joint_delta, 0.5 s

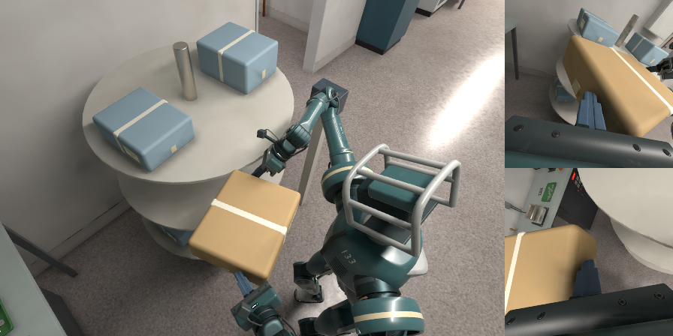R joints -19 111 61 134 -78 72 81, 380 -219 469, 65 20 -73, -14 -92 -37, 0. L joints 71 63 -41 126 -78 51 15, 424 108 478, 44 -83 -34, -82 -53 23, 0. Torso joints 453. Camera 398 337 1266, -2 -60 -80, -100 2 0

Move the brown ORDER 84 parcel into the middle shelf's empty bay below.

R495498503505502473498500 L493483497509489488507501 T450
